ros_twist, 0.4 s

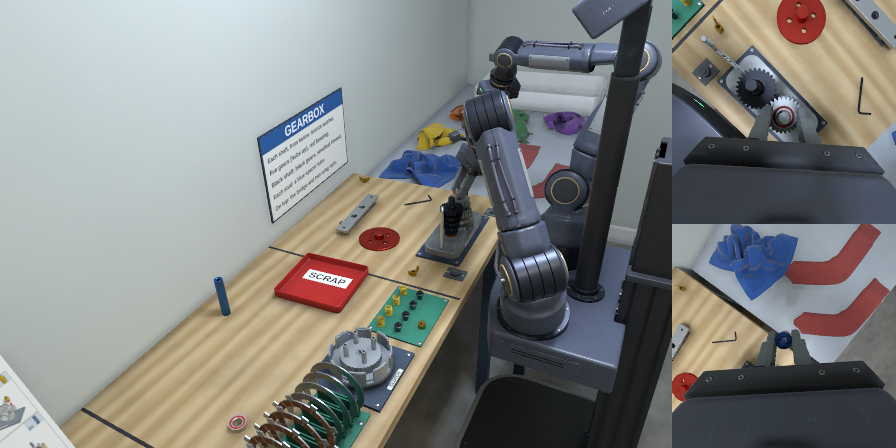R 339 -404 259, 27 -31 -91, -76 -65 0, 21. L 337 -125 136, 31 27 -91, 65 -76 0, 35. Base. Camera -96 1165 860, 47 -71 -52, -86 -51 -9

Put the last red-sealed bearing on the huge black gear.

right_twist: {linear: {x: 0.000, y: 0.000, z: 0.000}, angular: {x: 0.00, y: 0.00, z: 0.00}}
right_gripper: {position: 0.000}
left_twist: {linear: {x: -0.001, y: 0.001, z: -0.001}, angular: {x: 0.01, y: 0.00, z: 0.00}}
left_gripper: {position: 0.051}
cmd_vel: {linear: {x: 0.000, y: 0.000}, angular: {z: 0.000}}
